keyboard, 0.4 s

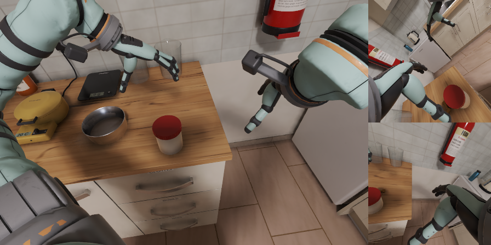R 119 263 272, -37 92 12, 47 8 88, 81, tips 13 -24 96, 18 99 98, 3 100 99. L -96 240 351, 0 100 0, -95 0 -30, 81, tips 13 22 97, 18 -99 98, 3 -101 98. Camera 500, -6 72 69, 100 8 0

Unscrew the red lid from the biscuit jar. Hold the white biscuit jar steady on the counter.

R> a47 f81 w45 i9 q8 j21 thumb 0 2 1 index 0 -1 0 middle 0 0 1 L> d6 f49 w13 e29 thumb 1 -23 8 index -1 17 5 middle 0 11 3
